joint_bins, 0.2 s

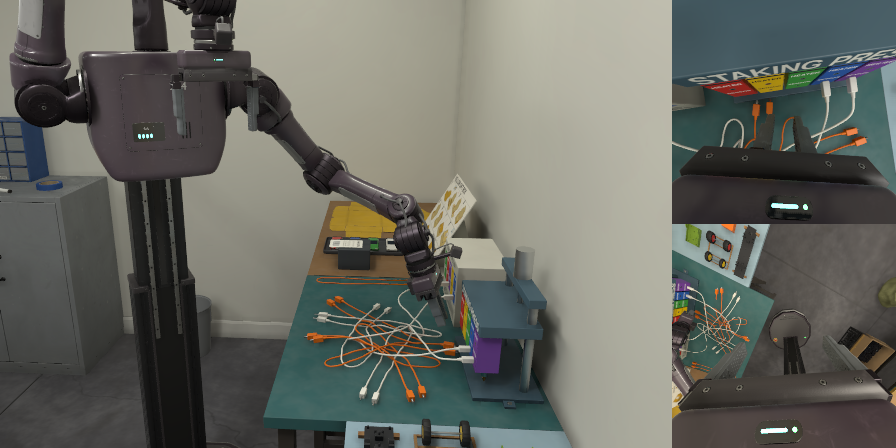R joints 162 -5 -136 92 -26 69 -162, 442 37 591, 0 0 -100, 0 -100 0, 110. L joints -13 41 15 83 -44 -50 85, 424 554 111, 28 28 -92, 71 -70 0, 26. Torso joints 921. Base. Camera 1366 -212 706, -85 44 -29, 45 89 0

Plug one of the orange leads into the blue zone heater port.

128 128 127 128 128 128 128 255 95 134 147 134 125 155 114 60 128 128 128 128
